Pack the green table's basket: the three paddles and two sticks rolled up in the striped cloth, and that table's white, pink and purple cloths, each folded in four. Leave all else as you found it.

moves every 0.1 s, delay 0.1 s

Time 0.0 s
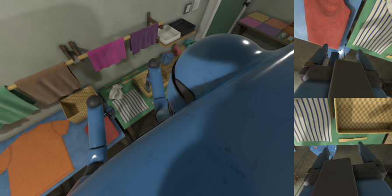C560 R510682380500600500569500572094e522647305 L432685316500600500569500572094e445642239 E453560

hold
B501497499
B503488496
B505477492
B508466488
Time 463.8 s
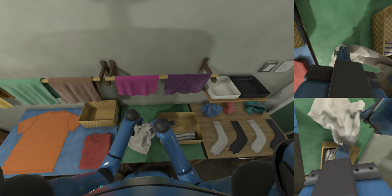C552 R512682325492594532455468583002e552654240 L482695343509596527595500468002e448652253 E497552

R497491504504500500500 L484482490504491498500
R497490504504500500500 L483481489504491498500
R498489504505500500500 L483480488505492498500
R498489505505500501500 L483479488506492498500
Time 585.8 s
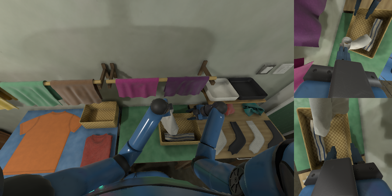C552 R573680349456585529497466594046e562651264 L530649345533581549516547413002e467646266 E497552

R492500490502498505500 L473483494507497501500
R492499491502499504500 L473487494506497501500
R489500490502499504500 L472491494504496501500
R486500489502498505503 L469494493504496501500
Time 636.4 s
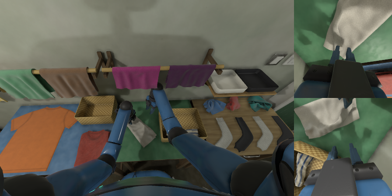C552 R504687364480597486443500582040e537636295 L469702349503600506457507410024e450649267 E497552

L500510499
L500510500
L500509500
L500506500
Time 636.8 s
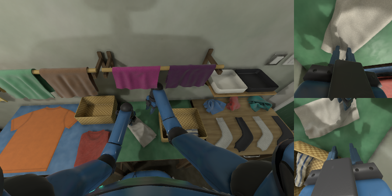C552 R504687364480597486443500582040e537636295 L469707349503600506457507410024e450649267 E497552

hold
L500501499
hold
hold
hold
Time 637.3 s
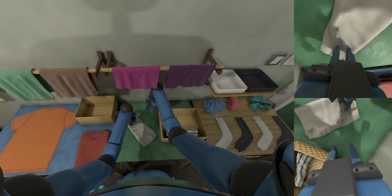C552 R504687364480597486443500582040e537636295 L469708349503600506457507410024e450649267 E497552

L500501500
L500503500
L500503500
L500503501
L500504500
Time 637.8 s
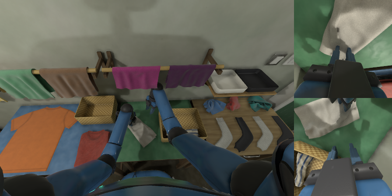C552 R504687364480597486443500582040e537636295 L469709349503600506457507410024e450649267 E497552

L500505500
L500504500
hold
hold
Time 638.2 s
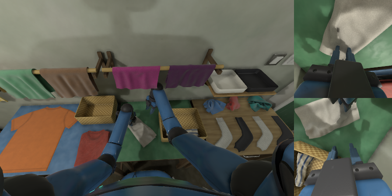C552 R504687364480597486443500582040e537636295 L469709349503600506457507410024e450649268 E497552

hold
L500504501500500500506
L501504502500500500512
L501504503
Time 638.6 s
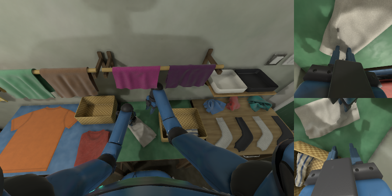C552 R504687364480597486443500582040e537636295 L469709349502600506457506410024e450649268 E497552

L502504504499500500518
L502504504
L501505503499500500510
L501504502
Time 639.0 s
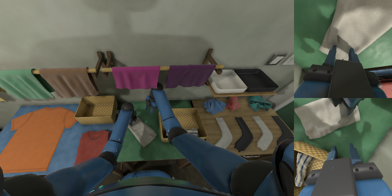C552 R504687364480597486443500582040e536636295 L470709351502600505457505410047e450648270 E497552

L501504502499500500506
L501505503
L501505503499500500506
L502504503
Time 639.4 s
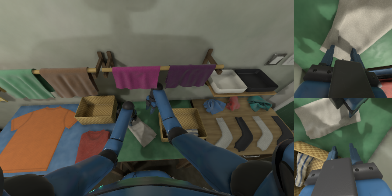C552 R504687364480597486443500582040e537636295 L470709352502600503457504410058e451647273 E497552

L502505503499500501507
L502505503
L502505503499500500507
L501505503
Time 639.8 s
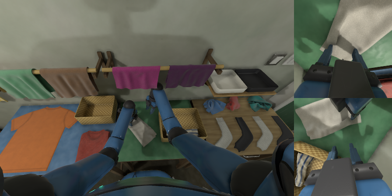C552 R504687364480597486443500582040e537636295 L471709354501600503457503410065e452646275 E497552

L501505503
L501505501498500500500
hold
hold
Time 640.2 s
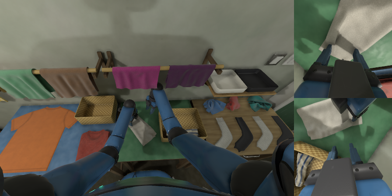C552 R504687364480597486443500582040e537636295 L471709355501600502458502409071e452645276 E497552

L500492500
L500481500
R500500500 L501481499500499500500
L501487497500497500497
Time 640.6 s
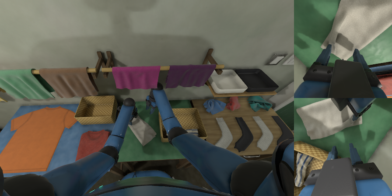C552 R504687363480597486443500582040e537636294 L471704354501600501458502409072e452645275 E497552

R500500497500499499500 L501492495500495500500
R500501496500499499503 L501493495500493499495
R499501496500499500500 L501494493500490498500
R499501495501498499500 L501495492501488498497
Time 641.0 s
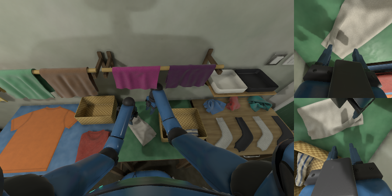C552 R504687363481597486442500582040e536636294 L472700352502600502466502406067e452646274 E497552

R499502494 L501496491501487498500
R499502494 L502496490500486498497
R499502494500498500500 L502496490500485498500
R499502493500498499500 L502497490500484498497
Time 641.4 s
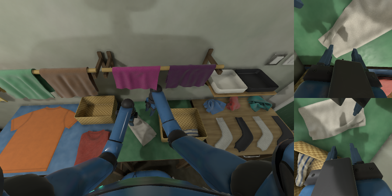C552 R503688360482597486440500580043e536638292 L472698348504600504487504401061e451648270 E497552

R499502493501499499500 L502498490501484497500
R499503493501499500500 L503499490501485497500
R499503493500499500500 L502499490500486497500
R499503493 L502499490500487497495
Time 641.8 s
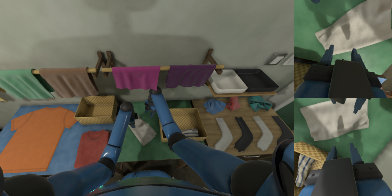C552 R503689357483598487439500579043e537640289 L473697344507600506509505401058e450650264 E497552

R497504493 L503500491500487497500
R495505492 L504501491500487497500
R493507490 L504502491500487497500
R492509489 L504502491500486496495
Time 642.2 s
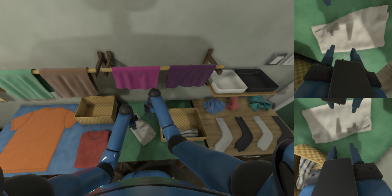C552 R501691353483598487439500579043e536641286 L475698339511599508532504405053e448651259 E497552

R491509488 L505503490500486496500
R490509488 L505503490500487496500
R490509490 L505503491500488496500
R491509491 L505502493500489497500
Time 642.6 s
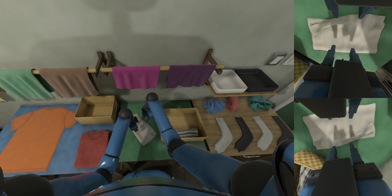C552 R497696349483598487439500579043e536643283 L477699335515598511551502414048e447652254 E497552

R492508492 L504502494500491498500
R494505494 L503502495500494498497
R497502497 L501501497500497498500
hold
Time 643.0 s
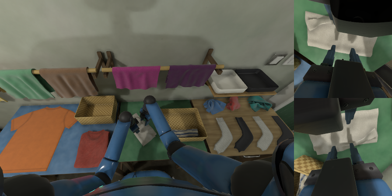C552 R494699346483598487439500579043e535644280 L478700333517598512561500421048e446653250 E497552

hold
hold
hold
hold
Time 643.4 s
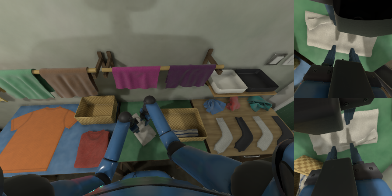C552 R494699346483598487439500579043e535644280 L478700333517598512561499421045e446653249 E497552

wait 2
R500505499 L500504500
R499511499 L499510501500499501500
R498515500501499499500 L498513501
R498516500 L498513501
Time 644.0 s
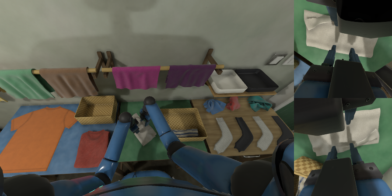C552 R494701345483598487438500579043e535644280 L478702333516598512562500421045e446653249 E497552

R498514500 L498512500
R498510500 L498510500
R499505500 L499505500
L500501500
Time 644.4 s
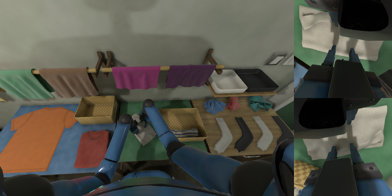C552 R493707345484598487438500578043e534644280 L477707333516598512562500422045e446653249 E497552

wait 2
L500500500
R500501499 L500501500
R500502499 L500503500
L501503500
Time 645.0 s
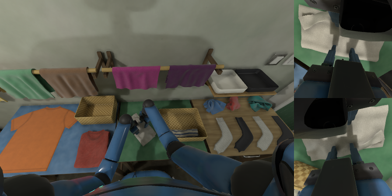C552 R493708345484598487438500578043e534644280 L477708333516598513562500422045e446653249 E497552

R500501500 L501502500
L500503500
R500501500500500500493 L500503500500500500491
R500502500
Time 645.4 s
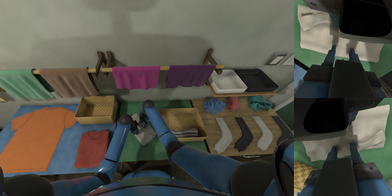C552 R493708345484598487438500578043e534644280 L477709334516598513562500421045e446653249 E497552

hold
hold
R500502499
hold
